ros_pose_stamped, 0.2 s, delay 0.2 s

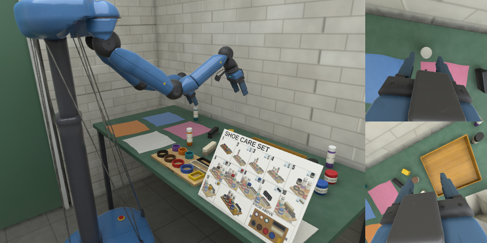R 748 -216 343, 44 0 -90, 0 -100 0, 71. L 726 350 141, 43 9 -90, 21 -98 0, 57. Base. Camera -69 -1400 680, 35 87 -33, 92 -38 -3
right_pose: {position: {x: 0.7481, y: -0.2158, z: 0.3433}, orientation: {x: 0.974, y: 0.000, z: 0.226, w: 0.001}}
right_gripper: {position: 0.0710}
left_pose: {position: {x: 0.7261, y: 0.3502, z: 0.1411}, orientation: {x: -0.969, y: -0.101, z: -0.223, w: 0.023}}
left_gripper: {position: 0.0565}
base: {forward: 0.0000, left: 0.0000, turn_left: 0.000}

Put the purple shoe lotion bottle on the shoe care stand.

right_pose: {position: {x: 0.7478, y: -0.2158, z: 0.3434}, orientation: {x: 0.974, y: 0.000, z: 0.227, w: 0.001}}
left_pose: {position: {x: 0.7272, y: 0.3505, z: 0.1359}, orientation: {x: -0.969, y: -0.101, z: -0.223, w: 0.023}}
base: {forward: 0.0000, left: -0.0001, turn_left: 0.000}
